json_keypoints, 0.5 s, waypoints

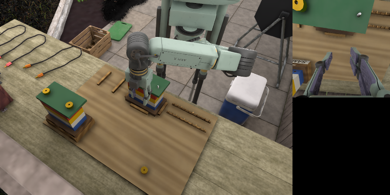R 598 -151 183, -1 0 -100, 23 97 0, 46. Base. Camera 1076 -22 824, -59 -13 -80, -21 98 0
{"arm": {"points": [598.6, -151.0, 303.3, 589.9, -183.1, 183.3, 605.3, -118.9, 183.2]}, "base": [0.0, 0.0, 0.000]}

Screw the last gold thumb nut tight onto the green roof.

{"arm": {"points": [710.3, -118.8, 271.2, 729.4, -146.0, 151.3, 691.2, -92.0, 151.2]}, "base": [-0.1, -0.1, 0.000]}
